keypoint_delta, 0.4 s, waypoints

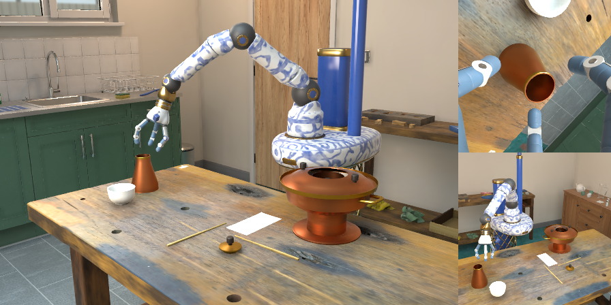R -319 406 1780, -38 92 -12, -82 -27 51, 81, tips 0 -49 147, 42 24 147, -42 24 147. Base. Camera 1363, 0 24 97, 100 2 0

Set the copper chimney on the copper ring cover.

R455517539535499502538526516t500500500i500500500m500500500 B500500500
